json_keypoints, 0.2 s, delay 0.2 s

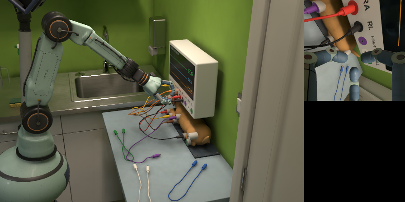R 565 37 232, 76 -11 -64, 37 -74 56, 26, tips 0 -22 132, 18 11 133, -18 10 133. Camera 130 -1302 887, 23 88 -43, 97 -25 -1
{"arm": {"points": [474.1, 50.7, 309.0, 556.6, 54.1, 218.8, 573.4, 19.9, 244.7], "thumb": [0.0, -21.7, 132.4], "index": [18.0, 10.5, 132.8], "middle": [-18.0, 10.1, 132.6]}}

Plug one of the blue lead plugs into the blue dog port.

{"arm": {"points": [485.6, -63.3, 267.9, 552.2, -40.3, 168.2, 580.2, -68.0, 190.9], "thumb": [0.0, -21.3, 132.4], "index": [18.5, 10.8, 132.8], "middle": [-17.9, 10.4, 132.8]}}
